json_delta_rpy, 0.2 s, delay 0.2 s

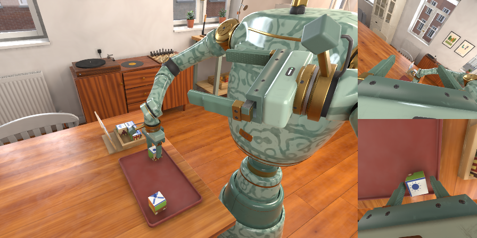R 388 -271 44, 1 -2 -100, 14 -99 2, 64. L 429 145 533, 38 -92 -7, -87 -38 30, 110. Base. Camera 638 394 649, -42 -74 -53, -87 49 0

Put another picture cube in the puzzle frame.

{"right": {"position": {"x": -1.2, "y": 0.0, "z": 0.4}, "rotation": {"roll": 0.8, "pitch": -4.4, "yaw": 0.0}}}
